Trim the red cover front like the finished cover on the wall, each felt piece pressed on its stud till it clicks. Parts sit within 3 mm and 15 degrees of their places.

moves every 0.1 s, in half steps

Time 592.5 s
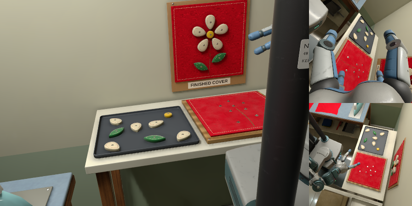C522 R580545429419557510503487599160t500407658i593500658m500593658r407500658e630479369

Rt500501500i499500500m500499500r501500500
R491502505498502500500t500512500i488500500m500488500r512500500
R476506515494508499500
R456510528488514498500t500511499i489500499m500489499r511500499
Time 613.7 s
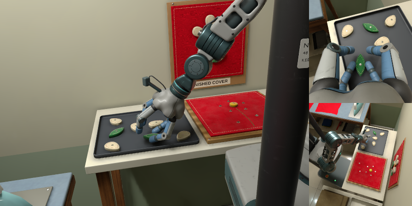C522 R487593429439578511566544560050t500465656i535500657m500534657r466500657e571488404

R518458502
R538458505500502500500
R566464507500504500500t500501500
R588476508500506500500
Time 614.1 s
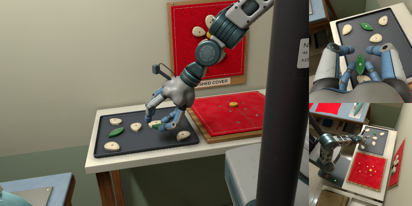C522 R497584430439578512568544559049t500465656i534500657m500534657r466500657e581483401

R602488510500506500500
R608496511500506500500m500498499e575490470
R610500511500506500500i499500500
R612500509498506500500
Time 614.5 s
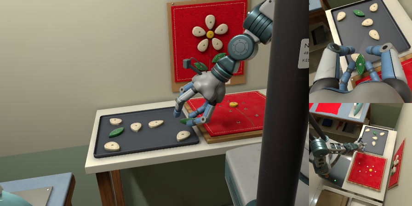C522 R517583432439578515570544556048t500466656i534500657m500533657r466500657e597480394

R611502511498508500500m500499500
R611502511500508500500e559500466
R611500511500506500500e558500462
R610500511498506500500r502500500e551506467
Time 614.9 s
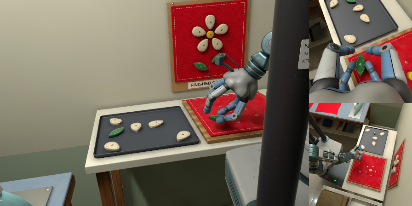C522 R544583435440578519573544552048t500466656i534500657m500533657r466500657e610479387

R609504513498508498500
R608506511500506498500
R598508509500506500500
R584508508498506500500t500501500
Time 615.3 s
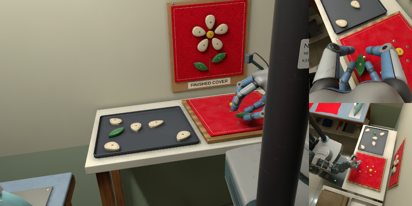C522 R566584437441578521576544548048t500466656i534500657m500533657r467500657e620480382

R562506506
R540502503500502500500
R520502503m500498499r502500499
Ri499500500
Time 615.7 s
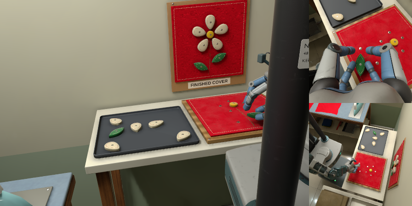C522 R574585437441578522576544547047t500467656i534500657m500533657r467500657e623480381

hold
Rm500498500
hold
hold
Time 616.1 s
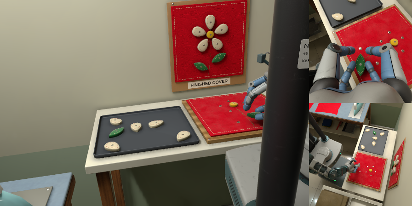C522 R574585438441578522576544547047t500467656i533500656m500533657r467500657e623480381

hold
hold
R483502506
R464504513
R447508521
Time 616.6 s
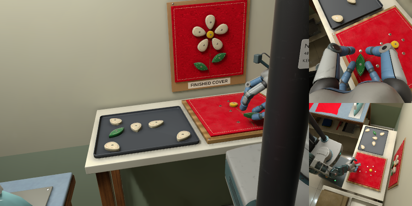C522 R570585439441578522576544547047t500467656i533500656m500533657r467500657e622480383

R440512522500500498500
R449512519
R466512511
R485514506500500500500
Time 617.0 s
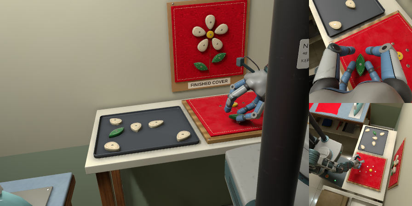C522 R560588443442578522577544547047t500467656i533500656m500533657r467500657e616481390

R496516501
R500514500
R500510500
R500508500
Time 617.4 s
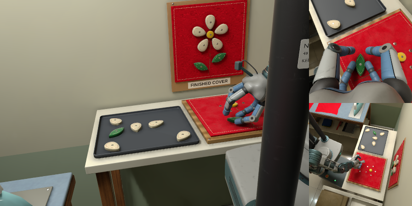C522 R559591443442578522577544547047t500467656i533500656m500533657r467500657e615483393

R500506500
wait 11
Ri501500500m500499500r501500500
R500502500t500496500i504500500m500503500r497500500
R500500500t500492501i509500501m500508501r491500501
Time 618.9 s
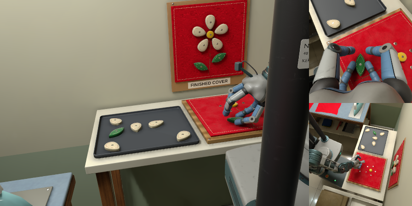C522 R559591443442578522577544547048t500466656i534500656m500533657r467500657e615483393

R500498500t500491501i510500501m500511501r489500501
R502496500m500511501r490500501
R502494498m500510500r490500500
R502486498m500509500r492500501
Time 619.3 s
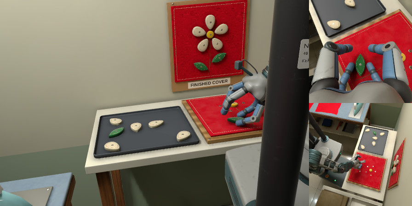C522 R559590443442578522577544547064t500457657i543500657m500540657r460500657e616482392

R500480500t500499500r494500501
R501476508506500499500m500501500r500500501
R504476517515500496500m500497500r502500500
R505482523521500493500
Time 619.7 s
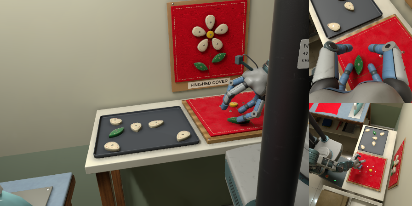C522 R560586445443578526577540549071t500456657i543500657m500546657r454500658e616480388

R505490525523500491500r502500499
R505498519517500492500
R503502510511500495500r501500500
R501506504504500499500
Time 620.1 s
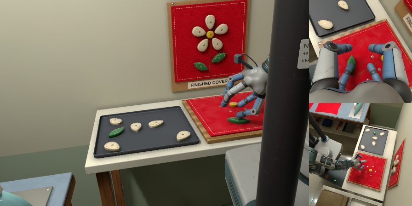C522 R561584449447577535579530553069t500456657i543500657m500544657r456500657e616480386

R500512500e497508504
R500518498
R503524492
R503532494r496500501
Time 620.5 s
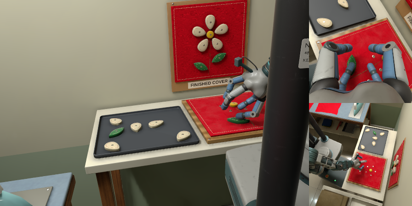C522 R561587448447577536579530554068t500456657i543500657m500544657r464500655e615481387

R503536492r491500502
R505534495r484500505
R504534499r478500507
R504528503r471500509
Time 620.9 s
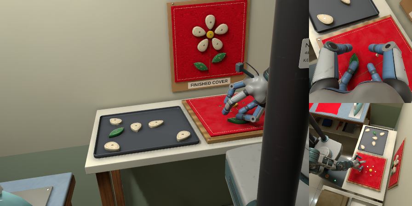C522 R561591446446577535579530554068t500456657i543500657m500544657r478500649e615482389

Rr464500511
Rr458500511
Rr453500511
Rr449500511
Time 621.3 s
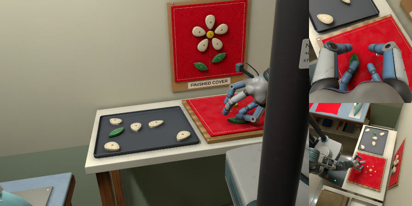C522 R561591446447577535579530554068t500456657i543500657m500544657r477500650e615482389

Rr447500510
R501524504t500497500i503500500m500502500r442500507
R501508504r440500505
R500488502r438500504
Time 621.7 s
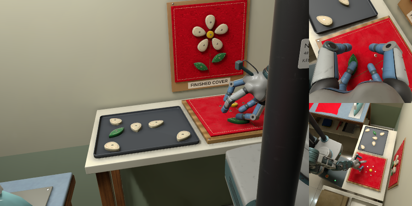C522 R561588448447577536579530554072t500454657i546500657m500545657r467500654e615481388

R486476498504500499500r440500501
R465472493506502497500r445500498
R436482495509506495500
R413490500513508494500r482500498
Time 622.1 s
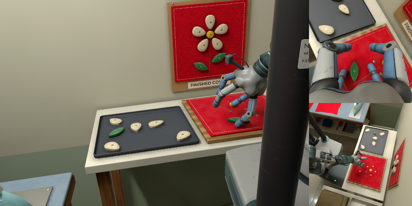C522 R554583448449577540581526553073t500454657i546500657m500546657r419500656e613479383

R400492504516510490500r523500502
R394498506516510488500r534500503
R390498505516510486500r531500501
R391498503514512484500r519500499
